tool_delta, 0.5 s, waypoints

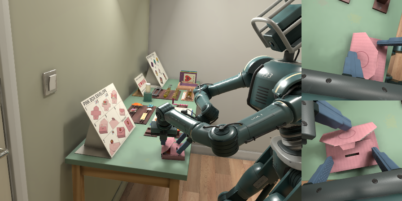R 152 559 1159, -58 81 4, 7 0 100, 92. L 79 544 1165, 3 86 50, 100 1 -8, 0. Base. Camera 597, 1 29 96, 100 -4 0

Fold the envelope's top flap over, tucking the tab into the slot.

R495501507500498500500 L499508502499500500501
